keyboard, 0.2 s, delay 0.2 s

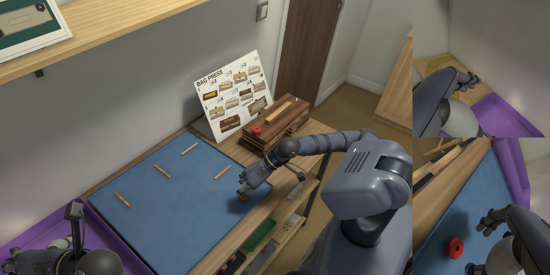R 145 948 745, -32 89 32, -70 1 -72, 52, tips 15 14 124, 24 81 125, 6 80 125, -10 40 66, -22 39 60. L -335 608 331, -32 65 69, 93 7 36, 96, tips 15 12 123, 21 -106 124, 4 -106 125, -13 -107 122, -28 -104 102. Camera 1029, -1 68 73, 100 1 0

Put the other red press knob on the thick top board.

R> a3 f16 w2
